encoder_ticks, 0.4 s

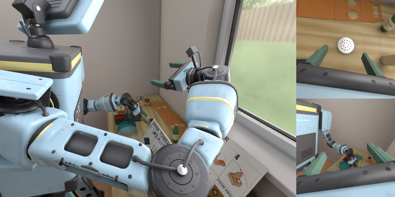R joints 80 34 -57 88 -28 73 -90, 416 -45 495, -44 89 -7, 81 43 41, 110. L joints 4 31 -6 113 -152 63 7, 444 323 76, 63 -13 -77, -19 -98 1, 91. Torso joints 516. Base. Camera 192 -586 641, 26 88 -40, 96 -29 -1
2963,2440,1396,3046,1733,2882,1021,110,2093,2405,1984,3336,315,2768,2124,91,516,0,0,2048

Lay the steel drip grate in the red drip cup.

2963,2439,1395,3045,1733,2882,1020,110,2097,2402,1979,3322,315,2760,2120,91,516,0,0,2048
